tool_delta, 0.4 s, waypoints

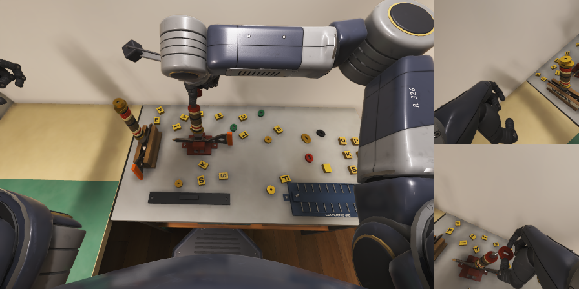R -53 368 364, -7 100 2, 19 0 98, 12, tips 17 28 107, 17 64 108, 7 45 62, -10 43 56, -22 42 51. L -491 332 327, 9 100 -2, -19 0 -98, 26, tips 16 -19 107, 16 -75 108, 6 -44 74, -10 -40 66, -21 -39 59. Base. Head 1 60. Camera 1410, 0 87 50, 100 0 0

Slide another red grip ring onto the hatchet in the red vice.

R511502509501500491488t500509496i502489494m500500500r500500501l501499501 L500500500500500500499t500500501i500500500m500500500r500500500l500500500 B500500500
